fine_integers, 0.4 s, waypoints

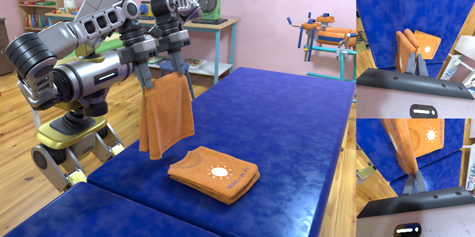R 354 -85 299, 31 -2 -95, 95 -6 31, 6. L 364 78 298, 31 -2 -95, 95 -6 31, 6. Base. Camera 910 -789 615, -49 76 -43, 85 53 -1
35444,-8453,29879,21141,19774,3180,625,36412,7825,29814,21087,19807,3104,616,0,0,0

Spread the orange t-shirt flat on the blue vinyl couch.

37270,-8570,28718,21228,19842,3060,638,38321,7778,28664,21156,19886,2983,548,-3,1,-1
